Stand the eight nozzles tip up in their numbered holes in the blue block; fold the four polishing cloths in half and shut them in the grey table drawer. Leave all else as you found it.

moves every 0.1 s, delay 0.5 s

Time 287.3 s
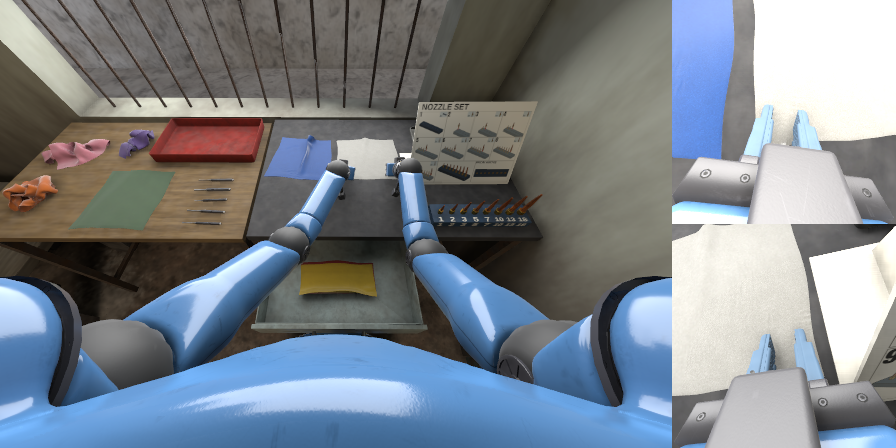C557 R559673431501570571600500499026e554629308 L508672428515570569598500478027e469621313 E500558

R500506478 L499508478
R500506479 L498508478
R500506480 L498508479
R500506483 L499507483
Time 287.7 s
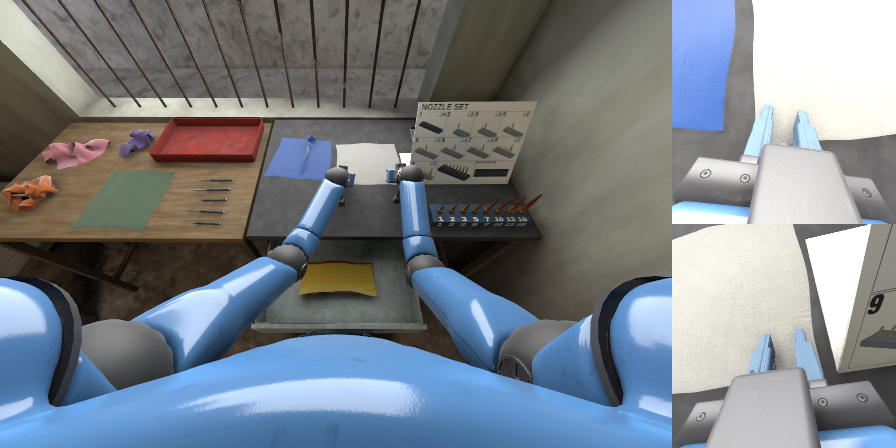C557 R559673422501571571600500499026e554635301 L508673420515570570598500478027e467629305 E500558

R500506488 L499507487
R500506493 L499507492
hold
hold
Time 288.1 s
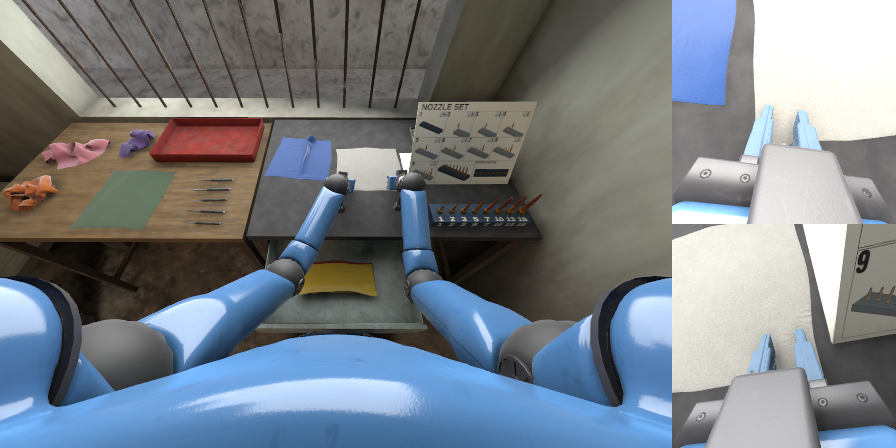C557 R558673414501570571600500499026e553640293 L507673412516570569598500478027e465634299 E500558

R500506496
R500506494 L499507493
R500506491 L499507490
R500505487 L499507487
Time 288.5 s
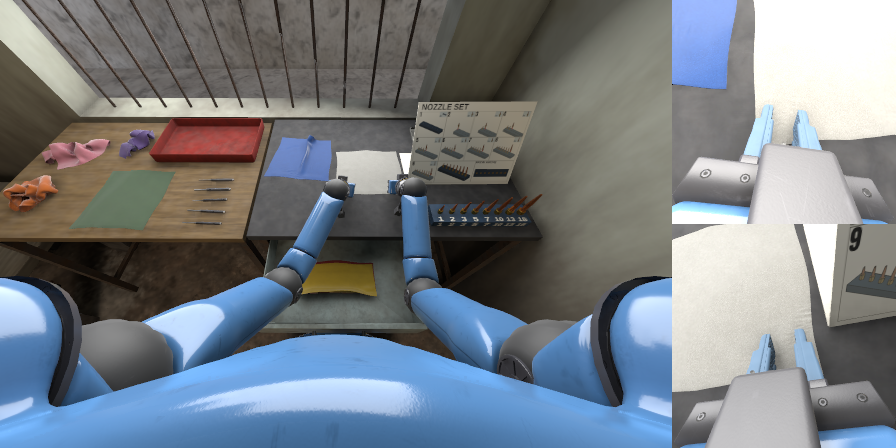C557 R558673410501570571600500499026e553642289 L507673408516570569598500478027e464637295 E500558

R500505484 L499507484
R500505480 L499507480
R500505478 L499507477
R500505477 L499507476
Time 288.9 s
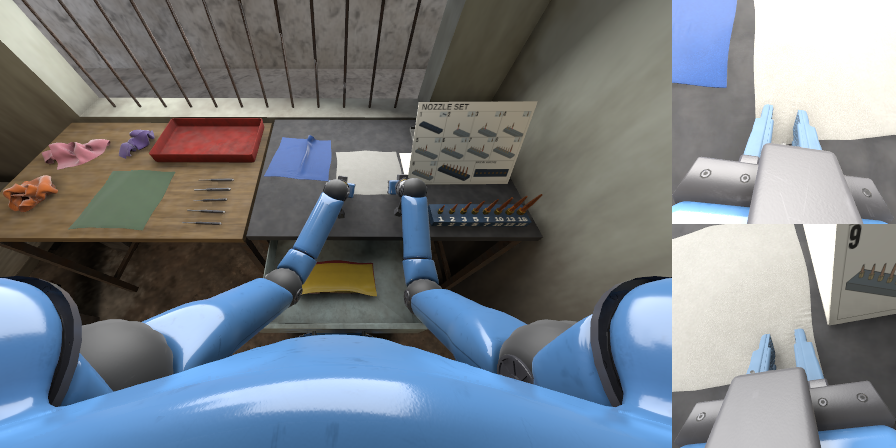C557 R558673409501570571600500499026e553643288 L507673407516570569598500478027e464637294 E500558

R500505477 L499507476
R500505477 L499507476
R500505477 L499507476
R500505476 L499507477
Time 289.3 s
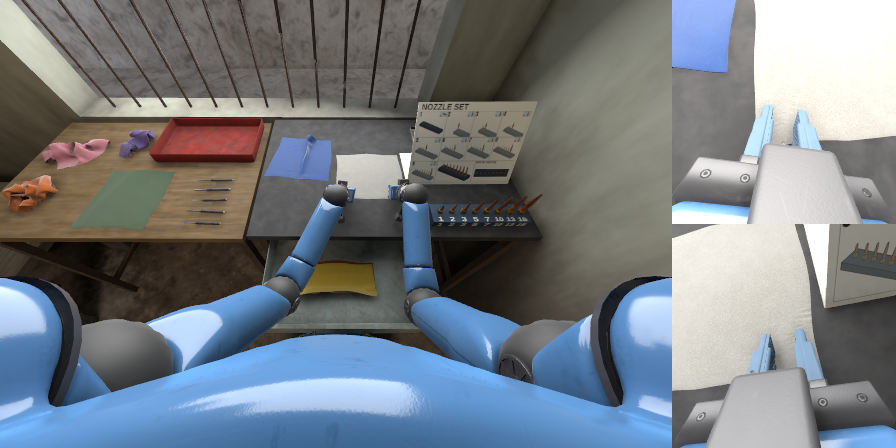C557 R558673402501570571600500499026e553645283 L507672401516570569598500478027e463640290 E500558

R500505476 L499507476
R500505477 L499507476
R500505477 L499507476
R500505477 L499507476
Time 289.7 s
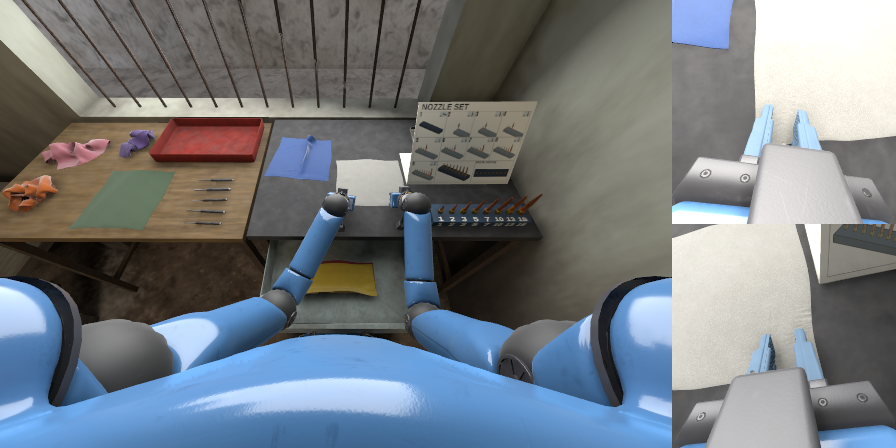C557 R558673393501570571600500499026e552648275 L507673392516570569598500478027e460644283 E500558

R500505476 L499507476
R500505476 L499507476
R500505477 L498507477
R500504482 L499506481
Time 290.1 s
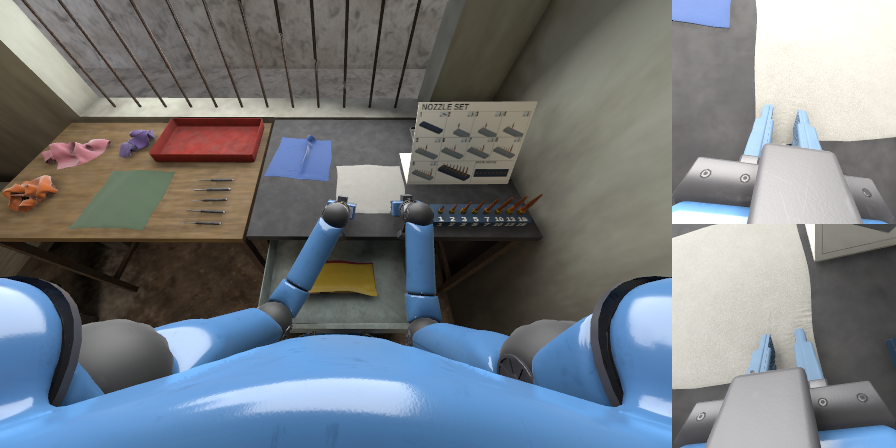C557 R557673384501570571600500499026e552650266 L506673384516570570598500478027e458647276 E500558

R500504487 L499506486
hold
hold
hold
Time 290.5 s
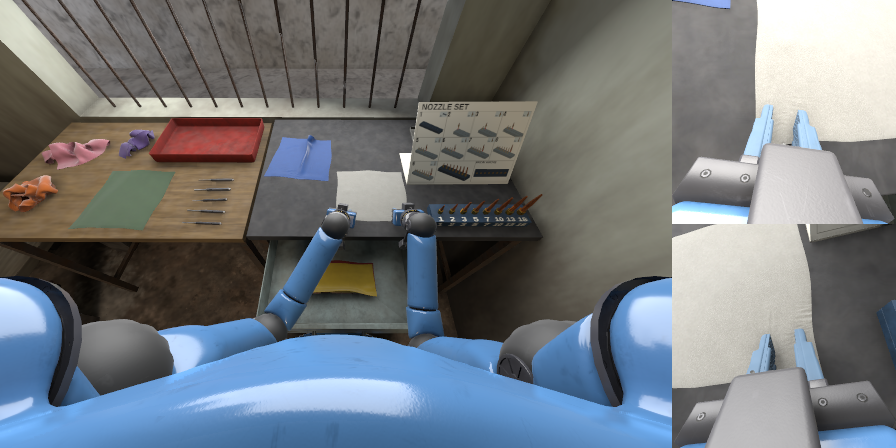C557 R557673375501570571600500499026e551651258 L506673375516570570598500478027e455649269 E500558

R496499500 L495501499
R492493504498499500500 L490496503
R486487510 L485489510499499500500
R482485514500499500500 L482485516
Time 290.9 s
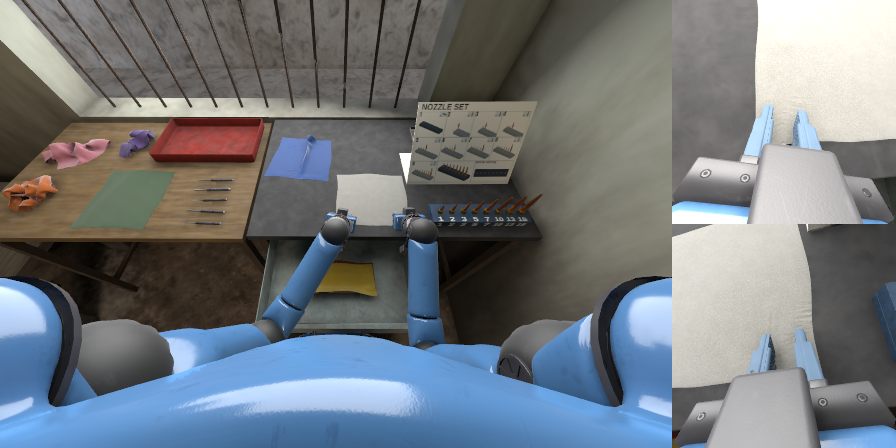C557 R557673372501571571600500499026e551651253 L506672371516570569598500478027e454650266 E500558

R478489516500498500500 L478489519499498500500
R476494517500497500500 L476494520
R476497518500497500500 L476496520500498500500
R476497518500498500500 L476497520500497500500
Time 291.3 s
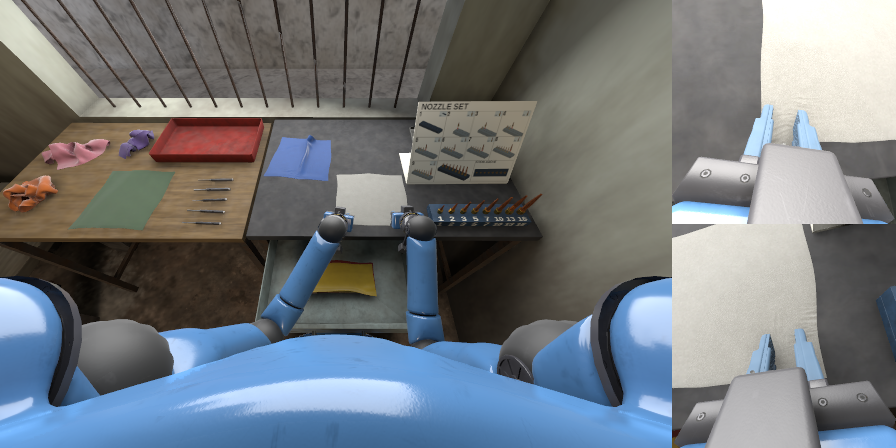C557 R555671372500572570600500500026e551651255 L504672372515572568598500478027e453649266 E500558

R475497517500498500500 L476497520
R475497517500497500500 L476497520500498500500
R476497518 L476497520
R476497518500498500500 L476497520501498500500
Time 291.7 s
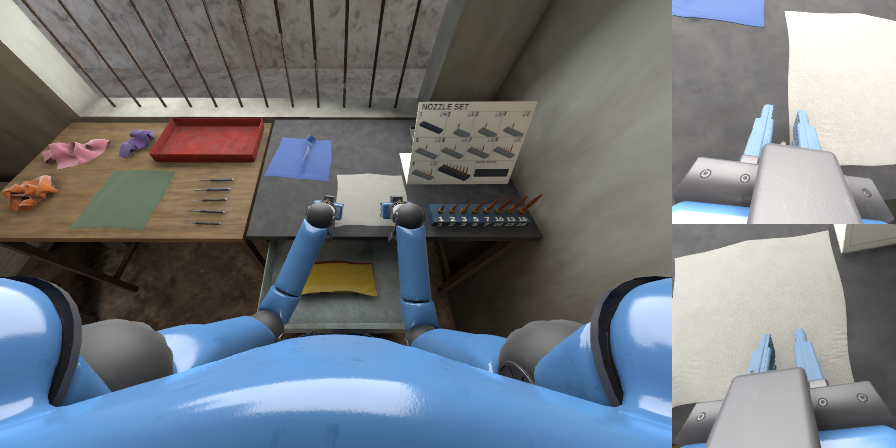C557 R546667379499572570600500502026e550651262 L495667380514572568598500480027e453648271 E500558

R475497518500497500500 L476497520501497500500
R475497518500497501500 L476497520500498500500
R476497518500498501500 L476498520500498501500
R476498517500498500500 L476498520500498501500
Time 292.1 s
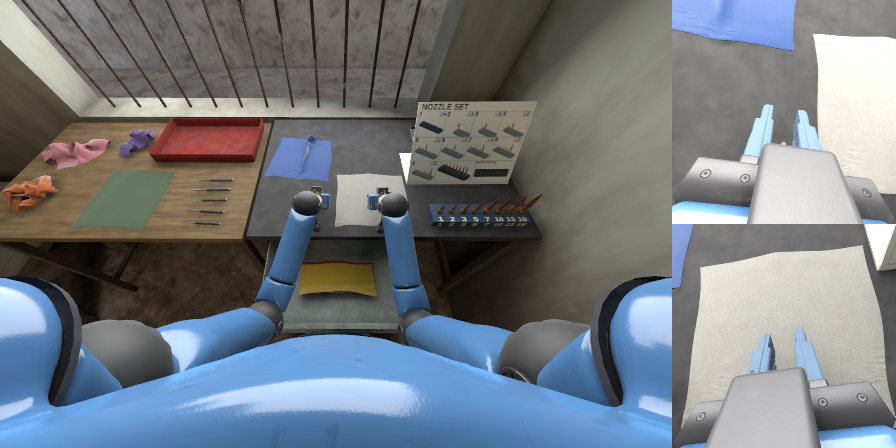C557 R534665388496572570600499506026e548649271 L483666390512572568599499484027e452647276 E500558

R476500517500497500500 L476499520500498500500
R475501518500497500500 L476500520500498500500
R475501518501498500500 L476502520500497500500
R475502517501498500500 L476503520
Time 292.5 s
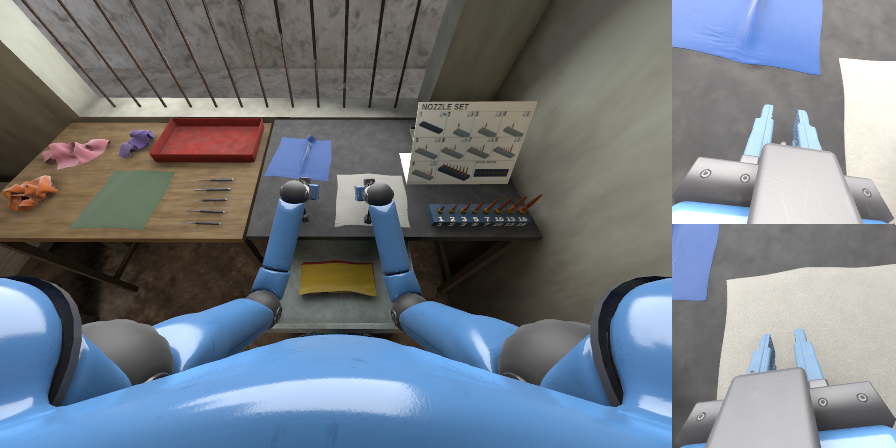C557 R523664397493572569600500510026e544646280 L472665399509572569599500487027e450645283 E500558

R476502517500497500500 L476502520500498500500
R476502517500497500500 L476502520500498500500
R476502517500497500500 L476502520500498500500
R476502518 L476502519500498500500
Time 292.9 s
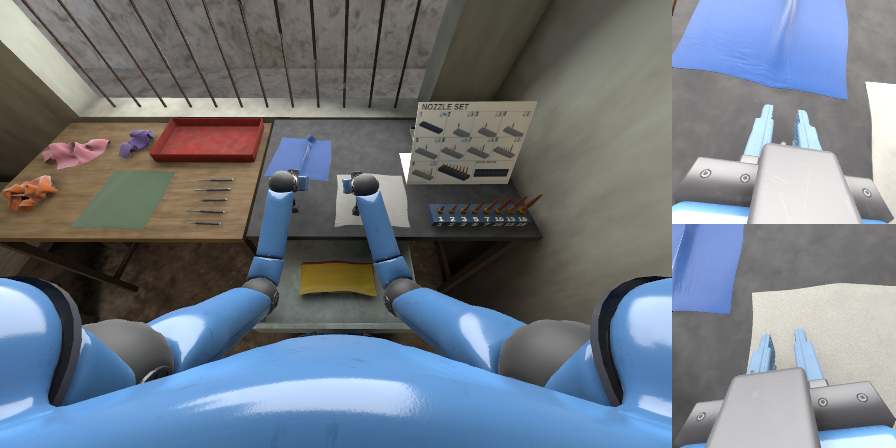C557 R512664405491572569599500513026e540642289 L462665408507572569600500490027e448642290 E500558

R475502518500498501500 L476502520500497500500
R476502517500497501500 L476502520
R476502517500497500500 L477502519500498500500
R476504517500498500500 L476504519500498500500
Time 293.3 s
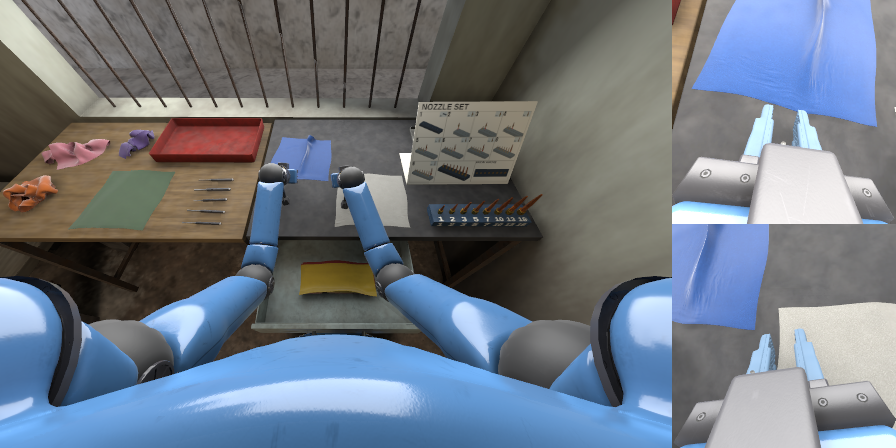C557 R502666413488572569598499517026e535637296 L451666417505572569600500493027e445638297 E500558

R478509516500498500500 L478509518500498500500
R481513514 L480513516
R486512510 L486512512
R491508506 L491508507
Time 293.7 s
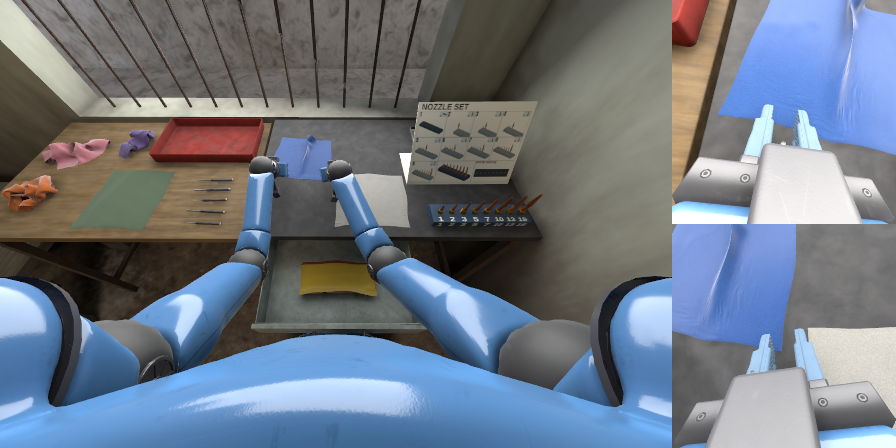C557 R491667421485572568598500521026e529629305 L441667427503572569600500496027e442633305 E500558

R496504502 L497503502
L499503500
hold
hold
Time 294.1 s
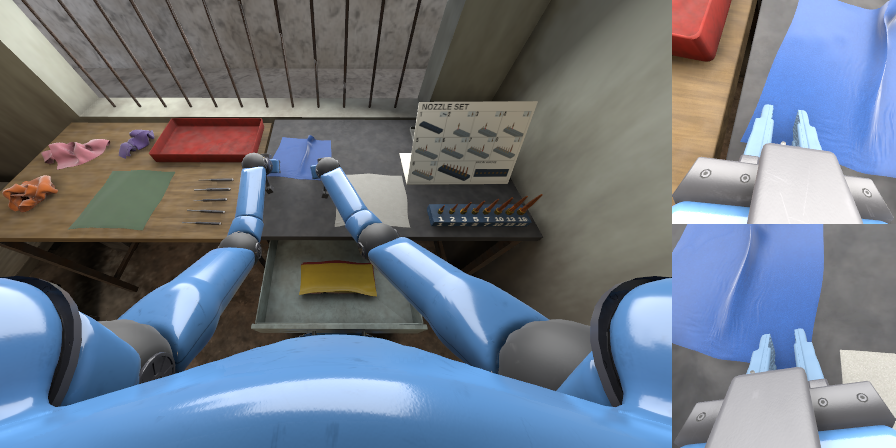C557 R482671428484572568597500523026e523617314 L431672434501572569600499499027e438625313 E500558

hold
hold
R500502500 L499504500
R500505500 L499506500
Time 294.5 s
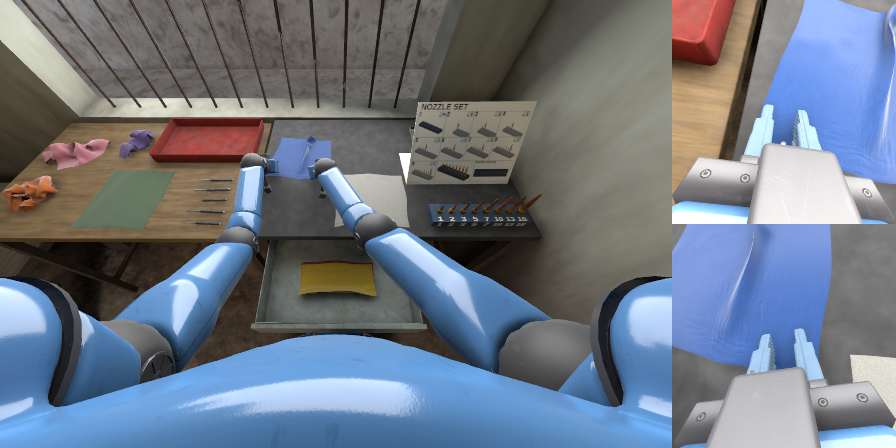C557 R480672429484572568597500523026e520612318 L430673436501572569600499499027e436623316 E500558

R500506500 L499507500
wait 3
L499508500
hold
R500506499 L499508499
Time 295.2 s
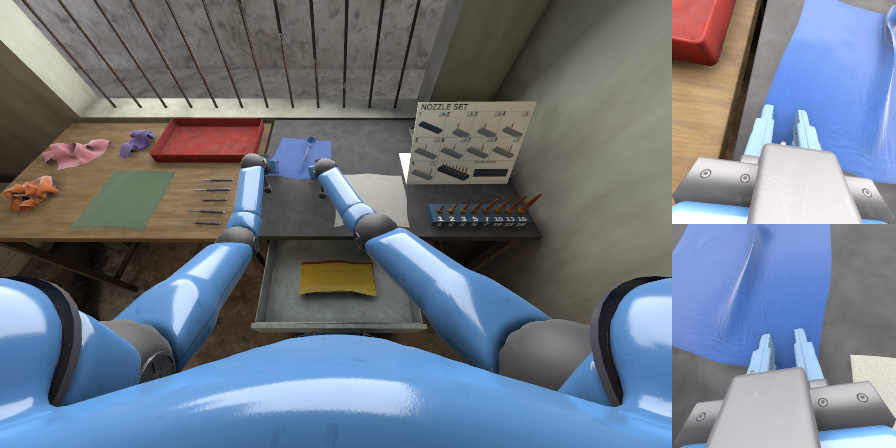C557 R480673430484571568597500523026e520612319 L430673437501572570600499499026e436623317 E500558

R500506497 L499508496
R500506492 L499508491
R499506487 L499508485
R499506482 L499508479
R500506478 L499508475
R500506476 L499508473
R499506477 L500508473
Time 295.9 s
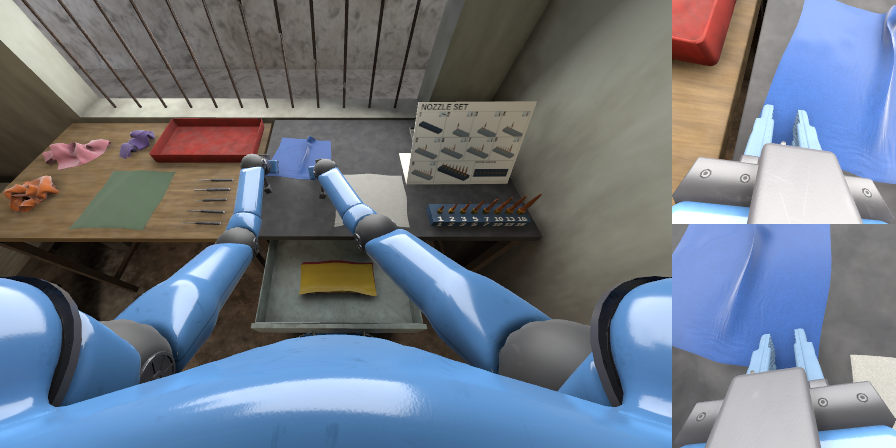C557 R480673429484571569597500523026e520613318 L430673436501571570600500499026e436624316 E500558

R499506478 L500508474
R500506477 L500508474
R500506477 L499508473
R499506477498499499500 L499508473
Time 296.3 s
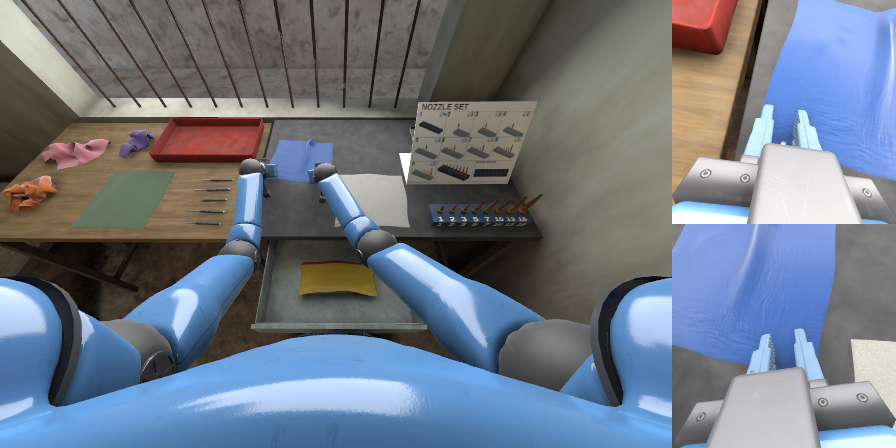C557 R480673423484571569597500523026e522622311 L429673430501571571600500499027e437630309 E500558

R499506477 L500508473
R500506477 L500508473
R500506477 L500508473
R500506477 L500508473
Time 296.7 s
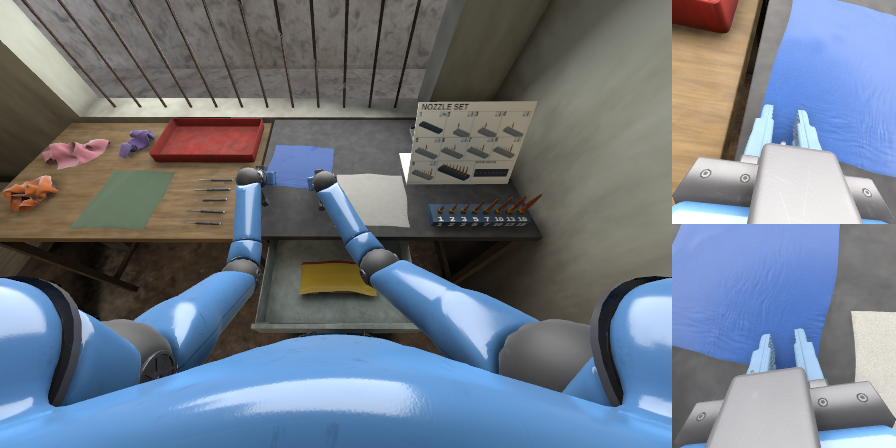C557 R479673416484571569597500523026e524630302 L429673421501571571600500499027e437637299 E500558

R499506477 L500508473
R499506477 L499508473
R500505477 L499508473
R500505477 L500508473
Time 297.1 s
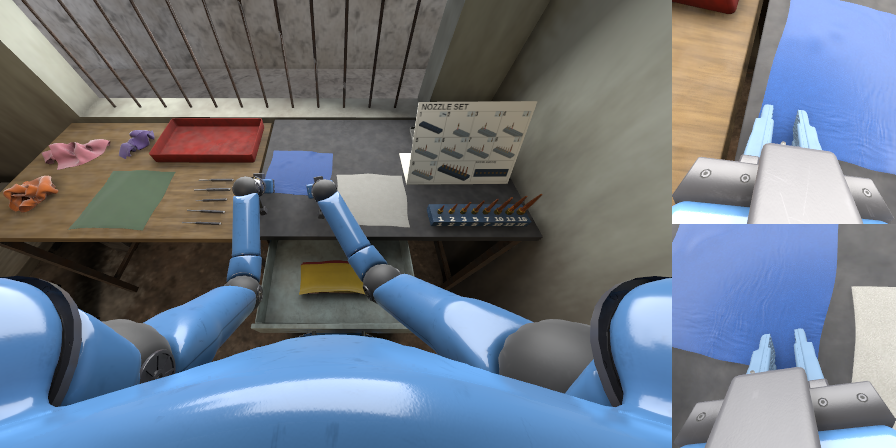C557 R479673406483571569597500524026e526636295 L429673410501571571600500499027e438642290 E500558

R499505477 L500507473
R499505477 L500507472
R500505477 L500507473
R500505477 L500507473
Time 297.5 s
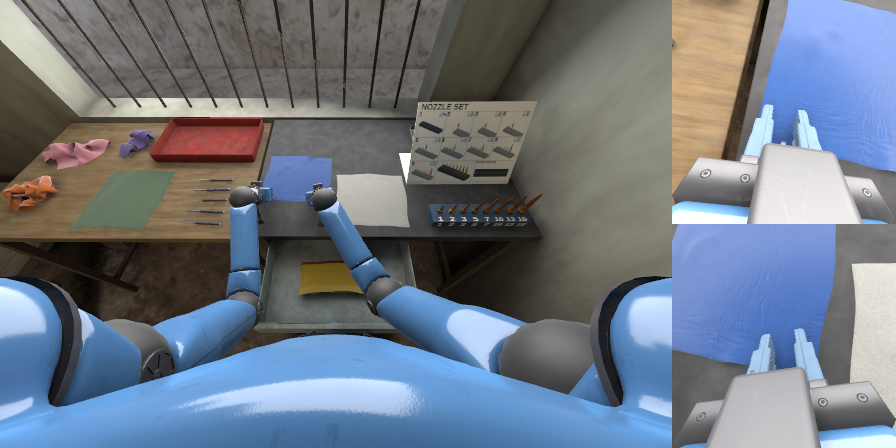C557 R479673397483570569597500524026e528640288 L428673401501570571600500498027e438646281 E500558

R500504478 L500506473
R499504478 L500506473
R499504478 L499506473
R500504477 L499506473
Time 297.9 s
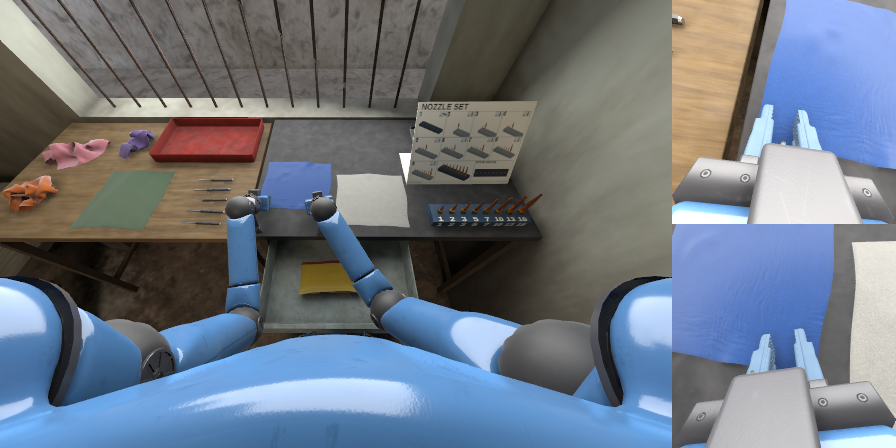C557 R479673388483571569597500524025e530643281 L428673391501571571600500499027e439649272 E500558

R500504480 L500506477
R500504485 L500506482
R500504491 L500506488
hold
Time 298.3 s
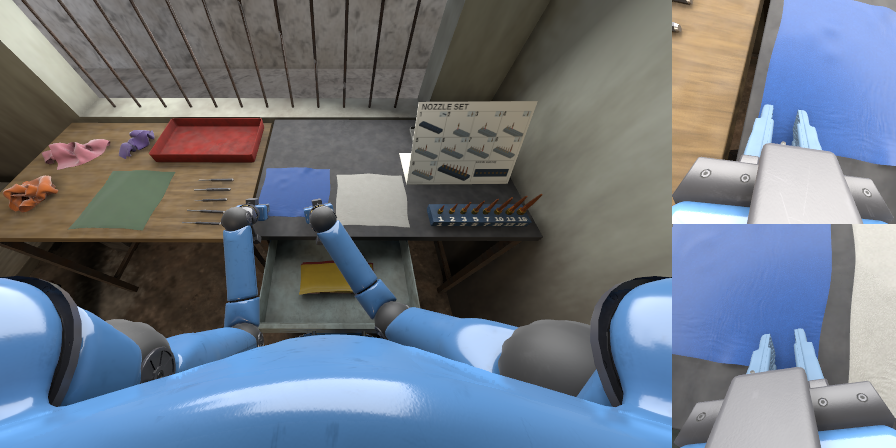C557 R479673381483571569597500524026e533646275 L428673382501571571600500499027e440651263 E500558

R499504497
L500506495
hold
R500502498498500500500 L501504495
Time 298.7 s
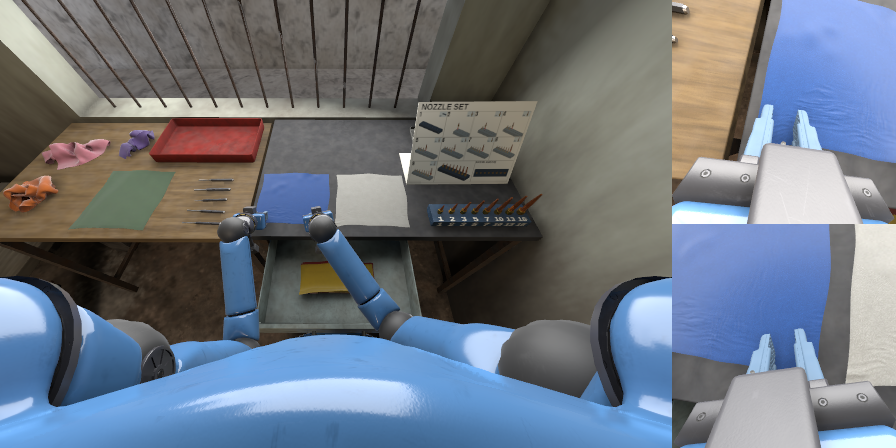C557 R479673372483571569597500524026e535648270 L428673373501571571600500499027e441651256 E500558

R500498498498501500500 L501500496497501500500
R500493500498503500500 L501495498497502501500
R500487503498505501500 L500489500497503502500
R502487504496508503524 L501488503497506502524
R503491506495511504500 L501491505496509503500
R503494507495513504500 L500493506495511505500
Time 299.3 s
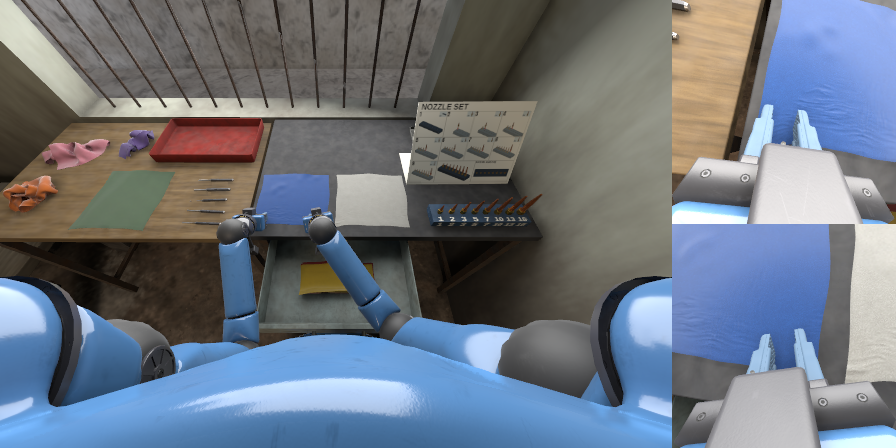C557 R479673371483571568597500523026e535648269 L428673372501571570600500499027e442651255 E500558

R503496507494514504500 L500495507495512505500
R503497507493515505500 L501497507495513505500
R503497508494515505500 L501497507494513506500
R503497507494515505500 L500497507494513506500
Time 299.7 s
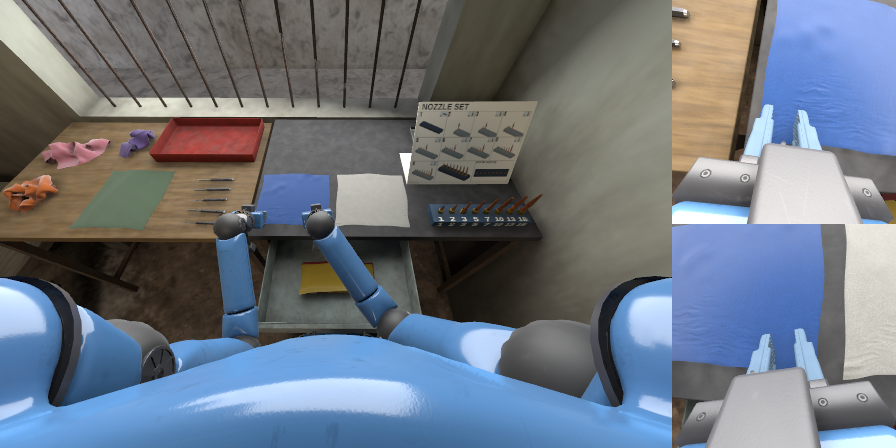C557 R479668372487573567599503516026e533647272 L428669372503574567600502493027e441651259 E500558

R503497507493515505500 L500497507494513505500
R503497507493515505500 L500497506494514505500
R503497507494515504500 L500496506495514506500
R503497507494515504500 L500496507495513506500
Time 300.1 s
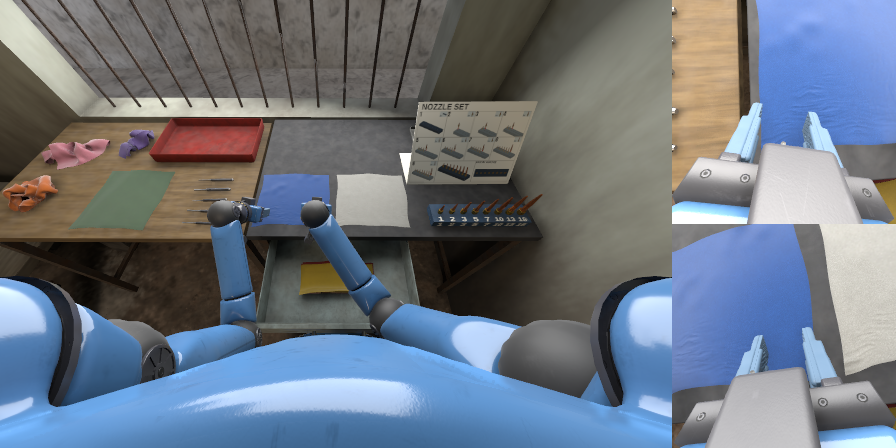C557 R481666375495579562599511494049e529644278 L428667375509579561596509474051e439650267 E500558

R502496506494515505500 L500497507494513506500
R502496506494515505500 L500497506494513505500
R503497507494515505500 L500497506494513505500
R503498507493515505500 L500497507495513506500
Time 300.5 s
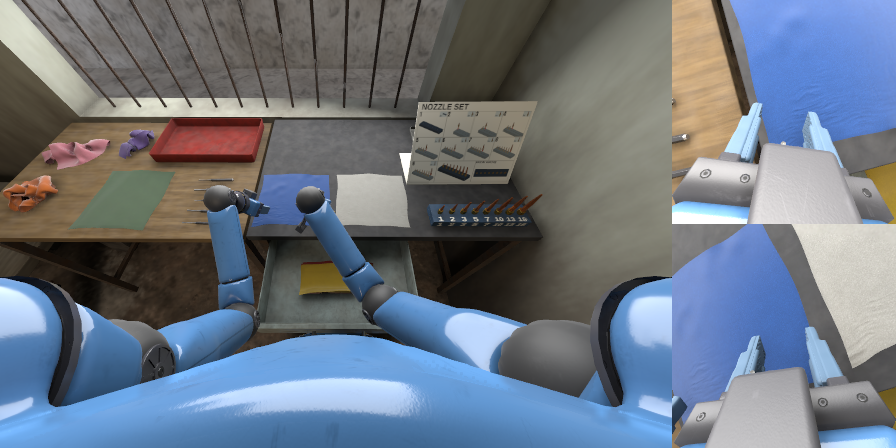C557 R482665378502584555595516473050e525640285 L428666378513584552589513457051e437647277 E500558

R502499506493515505500 L499498507495514506500
R501501507494515505500 L499501507494514506500
R502503507494515505500 L499503507494513505500
R502504507494515505500 L499504507495513505500
